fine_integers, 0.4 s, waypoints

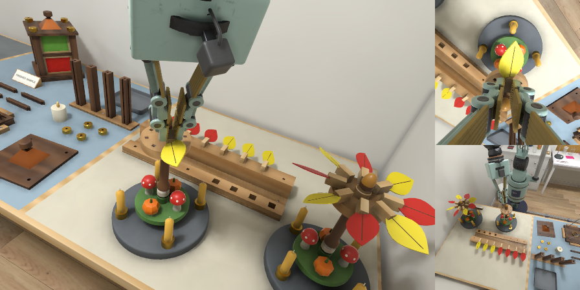R 629 -40 271, 29 24 -93, -65 76 0, 11. Camera 303 -232 512, 77 26 -58, 42 -90 15
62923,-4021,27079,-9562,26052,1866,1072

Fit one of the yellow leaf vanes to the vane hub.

62925,-4020,26079,-9670,26001,1850,61
